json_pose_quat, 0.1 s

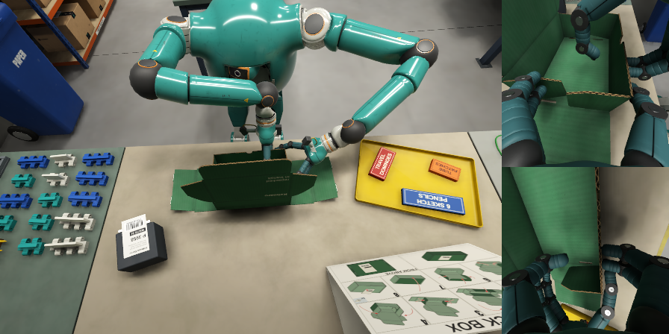R 461 62 63, 31 0 -95, -95 0 -31, 43, tips 0 -31 129, 12 28 130, -12 29 130. L 492 115 63, 20 -85 -49, -98 -18 -8, 122, tips 0 69 145, 12 -72 145, -12 -68 146. Base. Camera 863 71 785, -45 -8 -89, -1 100 -9
{"right": {"position": [0.461, 0.062, 0.063], "rotation": [0.109, -0.697, 0.700, -0.111], "gripper": 0.043, "thumb": [0.000, -0.031, 0.129], "index": [0.012, 0.028, 0.130], "middle": [-0.012, 0.029, 0.130]}, "left": {"position": [0.492, 0.115, 0.063], "rotation": [0.295, 0.651, -0.567, 0.410], "gripper": 0.122, "thumb": [0.000, 0.069, 0.145], "index": [0.012, -0.072, 0.145], "middle": [-0.012, -0.068, 0.146]}, "base": [0.000, 0.000, 0.000]}

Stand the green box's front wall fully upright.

{"right": {"position": [0.463, 0.063, 0.062], "rotation": [0.108, -0.697, 0.701, -0.110], "gripper": 0.042, "thumb": [0.000, -0.031, 0.130], "index": [0.012, 0.029, 0.130], "middle": [-0.012, 0.027, 0.130]}, "left": {"position": [0.493, 0.119, 0.049], "rotation": [0.313, 0.670, -0.550, 0.388], "gripper": 0.121, "thumb": [0.000, 0.069, 0.146], "index": [0.012, -0.065, 0.148], "middle": [-0.012, -0.073, 0.145]}}
